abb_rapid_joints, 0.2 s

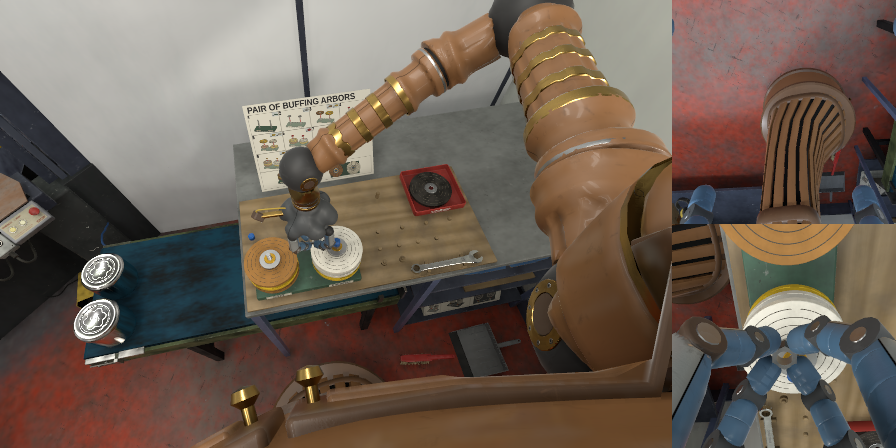R joints 30 91 -124 122 -108 62 -29, 485 -72 232, 0 -1 -100, 59 -80 0, 15, tips 0 -17 178, 18 0 177, 0 18 177, -17 0 177. L joints 43 72 94 128 107 98 -135, -32 668 359, 0 0 -100, 82 58 0, 195, tips 0 110 179, 110 0 179, 0 -110 179, -110 0 179. Torso joints 642. Base. Head -17 60. Camera 100 -16 989, 47 -15 -87, -29 -96 0
T_ROB_R: MoveAbsJ [29.5,91.1,-123.5,122.2,-108.4,61.7,-29.4], vmax, fine, tool0;
T_ROB_R: g_MoveTo 15.1;
T_ROB_R: Set_thumb [0.0,-17.2,178.0];
T_ROB_R: Set_index [17.6,-0.5,177.3];
T_ROB_R: Set_middle [-0.5,17.5,177.4];
T_ROB_R: Set_ring [-17.1,0.1,177.0];
T_ROB_L: MoveAbsJ [43.0,71.9,94.2,128.2,106.9,97.9,-135.5], vmax, fine, tool0;
T_ROB_L: g_MoveTo 195.4;
T_ROB_L: Set_thumb [0.0,109.8,178.8];
T_ROB_L: Set_index [109.9,0.0,178.8];
T_ROB_L: Set_middle [0.0,-109.8,178.8];
T_ROB_L: Set_ring [-109.8,0.0,178.8];
Set_torso [641.8];
Set_base [0.0,0.0,0.0];
Set_head [-17.1,60.2];

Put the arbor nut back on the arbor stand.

T_ROB_R: MoveAbsJ [25.4,93.1,-123.6,120.7,-106.0,59.7,-49.6], vmax, fine, tool0;
T_ROB_R: g_MoveTo 0.5;
T_ROB_R: Set_thumb [0.0,-8.9,173.5];
T_ROB_R: Set_index [7.0,0.4,171.7];
T_ROB_R: Set_middle [0.5,6.8,171.7];
T_ROB_R: Set_ring [-7.1,-1.6,171.3];
T_ROB_L: MoveAbsJ [43.1,72.1,93.9,128.3,106.5,98.1,-135.6], vmax, fine, tool0;
Set_torso [639.1];
